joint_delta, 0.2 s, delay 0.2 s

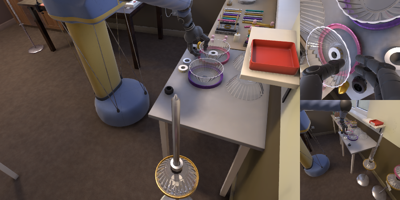R joints 91 20 -117 106 -43 -24 -52, 746 94 804, 33 29 -90, -67 -59 -44, 26, tips 0 -25 176, 15 24 178, -15 24 178. Torso joints 724. Base. Camera 1082 -972 1500, -42 56 -71, 85 51 -10

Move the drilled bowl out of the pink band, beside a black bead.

R500500500500501500499490t500505500i500494500m500495500 B500500500
